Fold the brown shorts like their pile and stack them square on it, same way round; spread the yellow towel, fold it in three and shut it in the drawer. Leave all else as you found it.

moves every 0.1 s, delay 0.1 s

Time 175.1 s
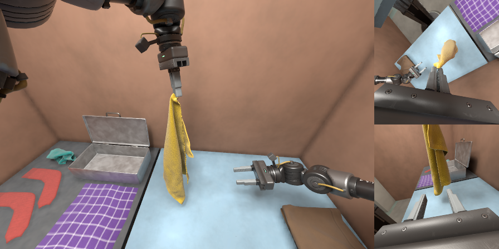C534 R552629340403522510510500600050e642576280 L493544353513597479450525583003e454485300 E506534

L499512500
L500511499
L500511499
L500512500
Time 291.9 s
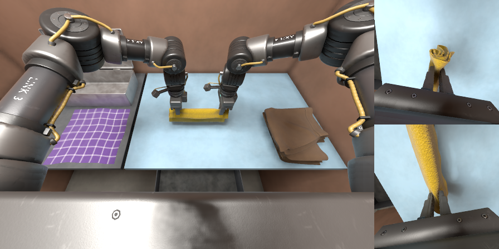C557 R542634355500600500501500600013e589535329 L489634355500600500501500600013e437541333 E500557

hold
B498500500
B491500500
B480500500
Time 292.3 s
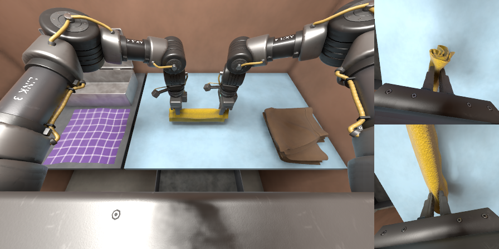C557 R542634354500600500501500600013e589535329 L489634355500600500501500600013e437541333 E500557

B467500500
B456500500
B446500500
B439500500
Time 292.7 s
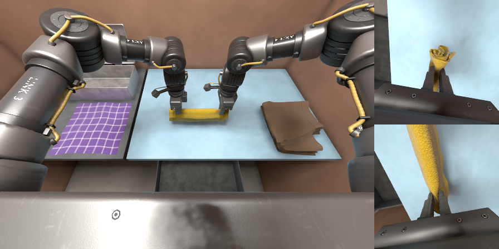C557 R542634354500600499501501600013e589535328 L489634355500600500501500600013e437541333 E500557

B435500500
B433500500
B433500500
B437500500
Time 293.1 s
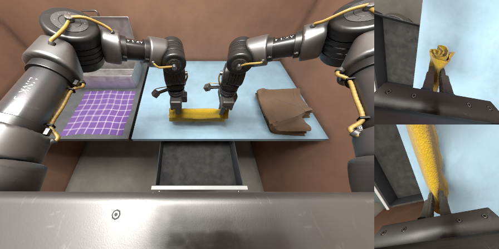C557 R542634355500600500501500600013e589535332 L489634355500600500501500600013e437541337 E500557

B442500500
B449500500
B459500500
B469500500
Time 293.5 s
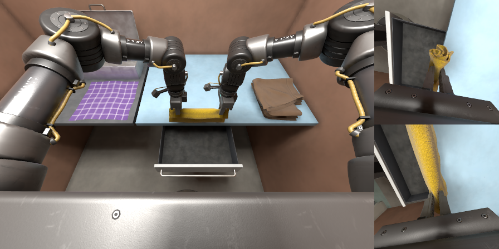C557 R542634355500600500501500600013e589535332 L489634355500600500501500600013e437541337 E500557

B481500500
hold
hold
hold
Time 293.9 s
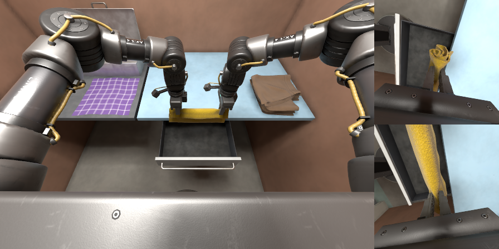C557 R542634355500600500501500600013e589535330 L489634355500600500501500600013e437541334 E500557

hold
hold
hold
hold
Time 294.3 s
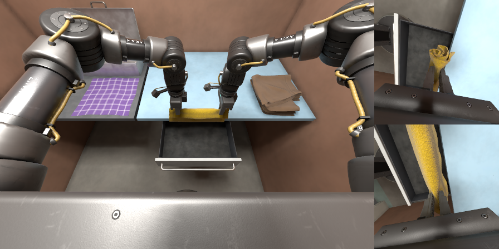C557 R542634355500600500501500600013e589535329 L489634355500600500501500600013e437541333 E500557

hold
hold
hold
hold
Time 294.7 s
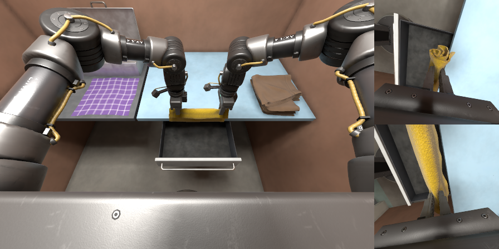C557 R542634354500600500501500600013e589535328 L489634355500600500501500600013e437541333 E500557

hold
hold
hold
hold
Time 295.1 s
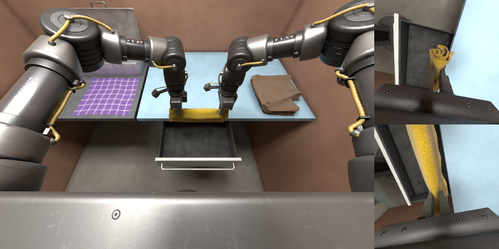C557 R542634355500600500501500600013e589535329 L489634355500600500501500600013e437541333 E500557

R499509497 L499509497
R498519495 L498519495
R498530494 L498530494
R500534495 L499534496
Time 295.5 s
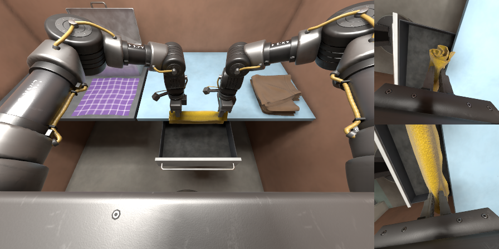C557 R541639354500600500501500600013e588538330 L489639354500600500501500600013e437544334 E500557

R500538496 L500537496
R501538497 L500538498
R500538499 L500538499
R500536501 L500537501
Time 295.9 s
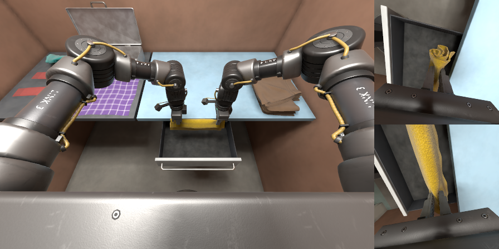C557 R541655352500600499501501600013e587549331 L489655352500600500501500600013e438554334 E500557

R500535504 L500535504
R500532507 L500532507
R500528509 L499527509
R501523508 L500523508
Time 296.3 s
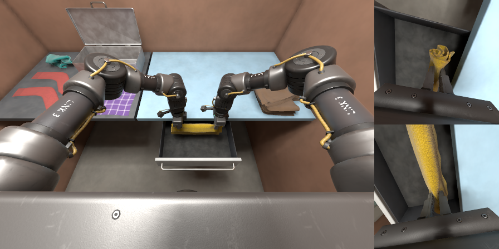C557 R541670354500600499501501600013e582562331 L489670355500600500501500600013e443567332 E500557

R500517505 L500518505
R500513501 L500514501
R500510496 L499510496
R500510491 L499509492
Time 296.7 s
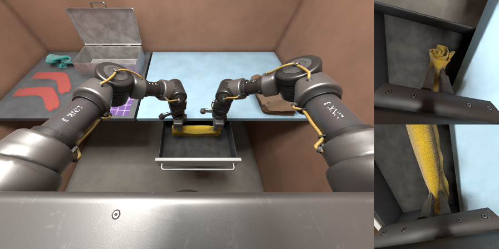C557 R541676356500600500501500600013e581566331 L489676356500600500501500600013e445571331 E500557

R500510488e505513497 L500510488
R500511486e507514496 L500511486
R500511485 L500512485
R500513483 L500513484
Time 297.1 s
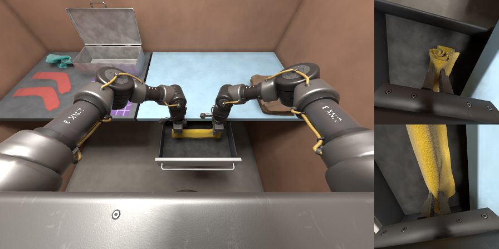C557 R541680351500600500501500600013e582570330 L489680351500600500501500600013e444574330 E500557

R500513484 L500513483
R500514483 L499514484
R500513485 L499514484
R500513485 L500513485
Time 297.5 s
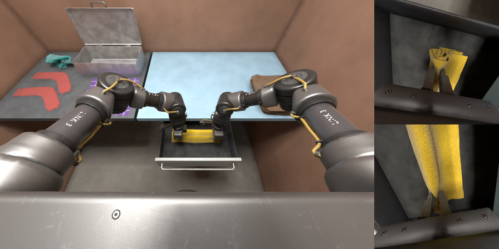C557 R541686344500600500501500600013e584574328 L488686345500600500501500600013e443578330 E500557

R500512486 L500511487
R501510488 L500510488
R500506492 L500506492
R500502497
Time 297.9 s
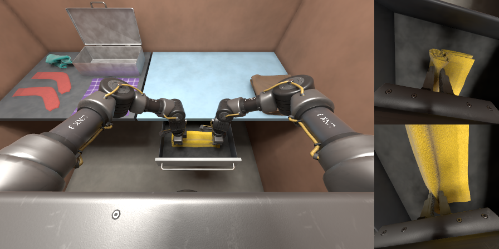C557 R541690339500600500501500600013e584578327 L489690339500600500501500600013e442582328 E500557

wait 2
R500502500 L499502500
R500505501 L499505501
R500506502 L500507502
R500506503 L500507503
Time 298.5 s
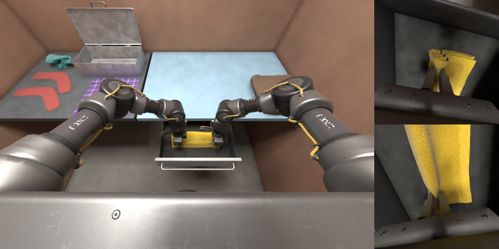C557 R541691339500600500501500600013e584579327 L488691339500600500501500600013e442583328 E500557

R501507504 L500506503
R501507503e499509497 L499506504
R501506502e502510496 L499506503
R501507502e502510496 L499506503
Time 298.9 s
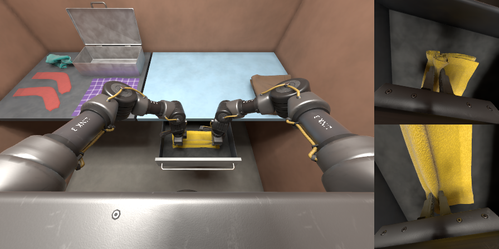C557 R541693341500600500500500600013e583581327 L489694341501600500501500600013e444584328 E500557

hold
hold
hold
R502505502 L499504502
